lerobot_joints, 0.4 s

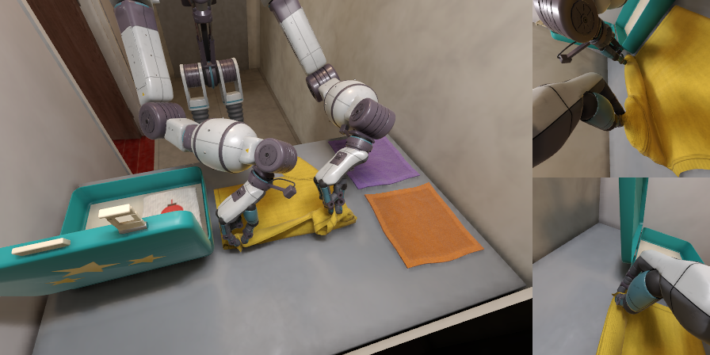R joints 54 4 -41 77 -16 -115 123, 780 -72 72, 30 -3 -95, -4 -100 2, 0, tips 22 49 151, 25 70 153, 9 56 78. L joints 45 25 -16 91 58 -71 -73, 792 196 123, 47 3 -88, -16 99 -5, 0, tips 13 -52 153, 25 -65 155, 8 -56 78. Torso joints 524. Base. Camera 1086 -107 690, -61 21 -76, 31 95 2
{"right_j1.pos": 54.4, "right_j2.pos": 3.6, "right_j3.pos": -41.1, "right_j4.pos": 77.4, "right_j5.pos": -15.5, "right_j6.pos": -114.8, "right_j7.pos": 123.4, "right_grip.pos": 0, "right_thumb_x.pos": 22.4, "right_thumb_y.pos": 48.7, "right_thumb_z.pos": 151.3, "right_index_x.pos": 24.6, "right_index_y.pos": 69.7, "right_index_z.pos": 152.9, "right_middle_x.pos": 9.0, "right_middle_y.pos": 56.1, "right_middle_z.pos": 78.3, "left_j1.pos": 44.8, "left_j2.pos": 25.4, "left_j3.pos": -16.3, "left_j4.pos": 91.2, "left_j5.pos": 57.9, "left_j6.pos": -71.0, "left_j7.pos": -72.5, "left_grip.pos": 0, "left_thumb_x.pos": 13.0, "left_thumb_y.pos": -52.1, "left_thumb_z.pos": 152.8, "left_index_x.pos": 24.9, "left_index_y.pos": -64.9, "left_index_z.pos": 155.1, "left_middle_x.pos": 8.4, "left_middle_y.pos": -55.7, "left_middle_z.pos": 78.4, "t1.pos": 524.5, "forward.pos": 0.0, "left.pos": 0.0, "turn_left.pos": 0.0}

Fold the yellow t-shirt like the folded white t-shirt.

{"right_j1.pos": 58.2, "right_j2.pos": 2.0, "right_j3.pos": -40.4, "right_j4.pos": 70.2, "right_j5.pos": -12.2, "right_j6.pos": -114.8, "right_j7.pos": 120.9, "right_grip.pos": 0, "right_thumb_x.pos": 24.3, "right_thumb_y.pos": 67.0, "right_thumb_z.pos": 144.2, "right_index_x.pos": 27.6, "right_index_y.pos": 52.0, "right_index_z.pos": 145.9, "right_middle_x.pos": 9.0, "right_middle_y.pos": 55.6, "right_middle_z.pos": 78.6, "left_j1.pos": 50.6, "left_j2.pos": 23.2, "left_j3.pos": -18.2, "left_j4.pos": 82.8, "left_j5.pos": 58.1, "left_j6.pos": -72.8, "left_j7.pos": -72.9, "left_grip.pos": 0, "left_thumb_x.pos": 22.1, "left_thumb_y.pos": -66.2, "left_thumb_z.pos": 148.8, "left_index_x.pos": 26.9, "left_index_y.pos": -50.9, "left_index_z.pos": 150.1, "left_middle_x.pos": 8.4, "left_middle_y.pos": -55.7, "left_middle_z.pos": 78.3, "t1.pos": 525.1, "forward.pos": 0.0, "left.pos": 0.0, "turn_left.pos": 0.0}
